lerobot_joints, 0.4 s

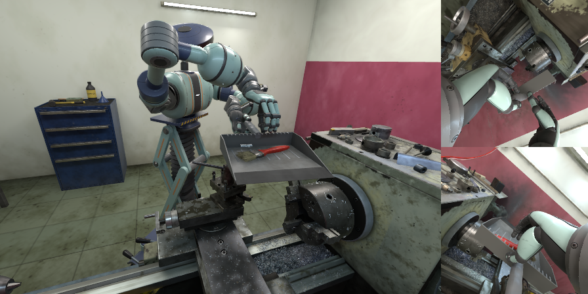R joints 134 38 -124 119 64 -98 114, 554 -263 388, 25 -28 -92, 68 -63 38, 39, tips 15 19 124, 21 73 125, 4 75 125, -12 74 122. L joints 82 13 -87 122 16 -59 -107, 470 -197 371, 57 -74 34, -20 28 94, 19, tips 14 -30 124, 23 -64 125, 6 -65 125, -10 -43 55. Torso joints 501. Camera 687 -883 578, -40 83 -39, 90 44 3
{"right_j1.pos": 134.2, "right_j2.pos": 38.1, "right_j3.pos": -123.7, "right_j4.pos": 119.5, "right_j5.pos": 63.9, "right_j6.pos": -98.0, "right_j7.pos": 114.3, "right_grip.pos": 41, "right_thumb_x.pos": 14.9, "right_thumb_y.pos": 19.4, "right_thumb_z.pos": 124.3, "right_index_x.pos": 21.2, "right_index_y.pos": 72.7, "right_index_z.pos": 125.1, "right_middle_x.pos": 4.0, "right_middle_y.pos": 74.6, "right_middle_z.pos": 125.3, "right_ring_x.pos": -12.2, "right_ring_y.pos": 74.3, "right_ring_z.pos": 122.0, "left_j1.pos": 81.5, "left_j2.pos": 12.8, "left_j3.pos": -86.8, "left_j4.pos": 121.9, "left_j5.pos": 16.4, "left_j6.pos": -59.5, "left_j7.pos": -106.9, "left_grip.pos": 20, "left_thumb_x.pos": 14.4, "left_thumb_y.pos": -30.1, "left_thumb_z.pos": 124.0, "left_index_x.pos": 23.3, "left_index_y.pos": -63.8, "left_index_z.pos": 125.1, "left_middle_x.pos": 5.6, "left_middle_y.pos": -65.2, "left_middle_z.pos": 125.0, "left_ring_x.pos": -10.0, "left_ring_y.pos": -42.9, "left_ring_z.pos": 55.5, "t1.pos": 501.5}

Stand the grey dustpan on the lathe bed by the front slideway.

{"right_j1.pos": 132.3, "right_j2.pos": 37.5, "right_j3.pos": -125.5, "right_j4.pos": 120.8, "right_j5.pos": 62.1, "right_j6.pos": -97.3, "right_j7.pos": 117.8, "right_grip.pos": 37, "right_thumb_x.pos": 15.5, "right_thumb_y.pos": 20.8, "right_thumb_z.pos": 124.5, "right_index_x.pos": 21.2, "right_index_y.pos": 71.7, "right_index_z.pos": 125.1, "right_middle_x.pos": 4.0, "right_middle_y.pos": 72.0, "right_middle_z.pos": 125.7, "right_ring_x.pos": -12.2, "right_ring_y.pos": 73.3, "right_ring_z.pos": 122.0, "left_j1.pos": 80.8, "left_j2.pos": 12.9, "left_j3.pos": -86.7, "left_j4.pos": 122.0, "left_j5.pos": 14.7, "left_j6.pos": -59.2, "left_j7.pos": -106.5, "left_grip.pos": 4, "left_thumb_x.pos": 18.4, "left_thumb_y.pos": -65.4, "left_thumb_z.pos": 107.9, "left_index_x.pos": 21.4, "left_index_y.pos": -49.0, "left_index_z.pos": 120.2, "left_middle_x.pos": 5.2, "left_middle_y.pos": -48.3, "left_middle_z.pos": 118.7, "left_ring_x.pos": -10.0, "left_ring_y.pos": -42.7, "left_ring_z.pos": 55.6, "t1.pos": 501.4}
